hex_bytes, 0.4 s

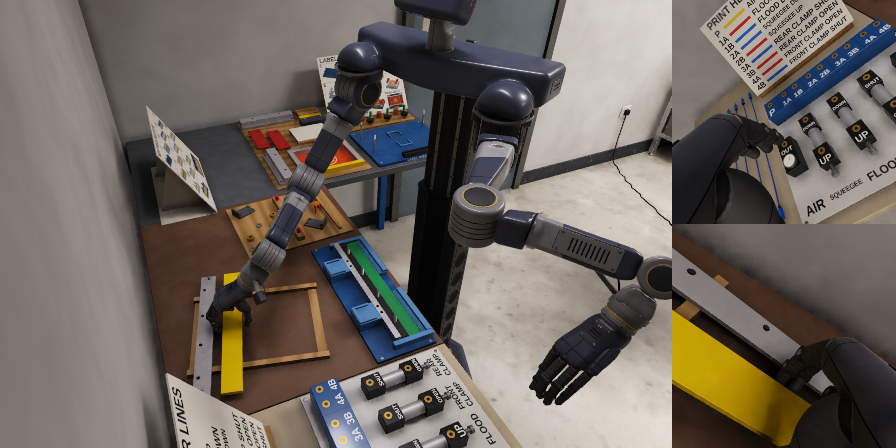R -282 987 878, 0 100 0, -99 0 -16, 57, tips 15 11 125, 24 83 126, 6 83 125, -10 40 66, -21 39 60. L 395 741 535, 0 100 0, 91 0 41, 96, tips 15 12 123, 21 -106 124, 4 -106 125, -13 -107 122, -28 -104 102. Base. Camera 1014, -1 60 80, 100 1 0

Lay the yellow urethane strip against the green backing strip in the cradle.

80080080A8008008007F780283380080081C801800818801800800800800800800800800800800800800000800800800800800800800800800800800800800800800800800800
